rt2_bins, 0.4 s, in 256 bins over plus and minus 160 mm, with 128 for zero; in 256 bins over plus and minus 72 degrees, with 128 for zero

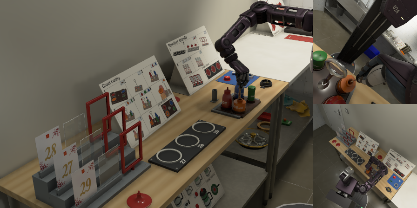R 408 -77 157, 0 0 -100, -94 35 0, 4, tips 13 30 105, 20 44 105, 5 49 106, -8 35 50, -18 34 45. Base. Camera 296 1788 926, 25 -87 -43, -96 -26 -2

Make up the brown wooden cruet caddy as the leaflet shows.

0 128 127 101 128 128 128 255 128 128 128 128 128 128 128 128 128 128 128 128 128 128 128 128 128 128
